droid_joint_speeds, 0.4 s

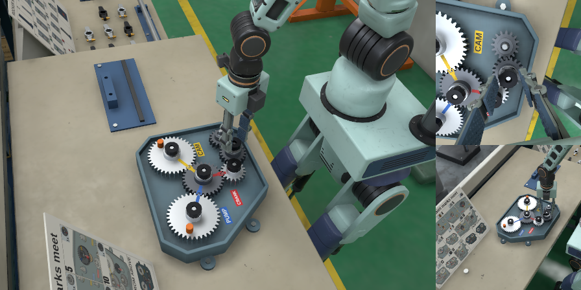R joints -12 9 -20 145 6 26 -127, 299 -32 101, 0 0 -100, -91 -41 1, 40. Torso joints 405. Base. Camera 605 551 828, -27 -60 -75, -94 34 7

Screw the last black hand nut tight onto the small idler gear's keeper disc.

[0.00, 0.00, 0.00, 0.00, 0.00, 0.00, 0.00, 0.87, 0.000, 0.000, 0.000, 0.000]
